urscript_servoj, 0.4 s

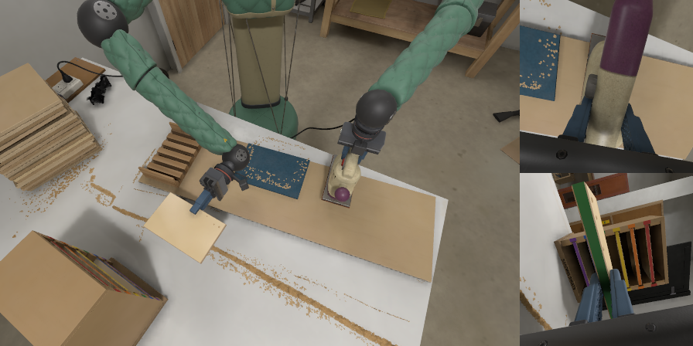R joints 90 25 -128 83 6 -91 -142, 1010 -258 960, 81 -58 -1, 1 -1 100, 11. L joints 89 39 -98 86 -91 81 -157, 891 215 988, 0 0 -100, 42 91 0, 34. Torso joints 749. Base. Camera 1306 -76 1669, -49 1 -87, 8 100 -3
servoj([1.5656, 0.4403, -2.2254, 1.4409, 0.1088, -1.5873, -2.4797]) # right
rq_move(228) # right
servoj([1.5527, 0.6766, -1.7130, 1.5056, -1.5838, 1.4078, -2.7426]) # left
rq_move(175) # left
set_torso([0.749])
set_base([0.000, 0.000, 0.0000])

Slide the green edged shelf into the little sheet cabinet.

servoj([1.5571, 0.4495, -2.2111, 1.4157, 0.0857, -1.5723, -2.4944]) # right
rq_move(255) # right
servoj([1.5601, 0.6785, -1.7103, 1.5101, -1.5796, 1.4175, -2.7432]) # left
rq_move(198) # left
set_torso([0.745])
set_base([0.000, 0.000, 0.0002])
